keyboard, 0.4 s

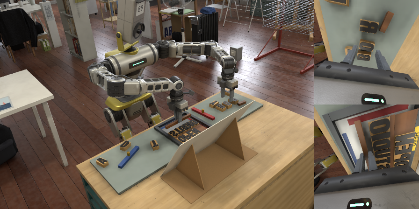R 27 838 1249, 0 100 0, 60 0 -80, 12. L 311 829 1416, 0 100 0, 55 0 -84, 54. Base. Camera 904, -5 51 86, 100 10 0

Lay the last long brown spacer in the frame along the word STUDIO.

R> a1 f22 x5 L> z10
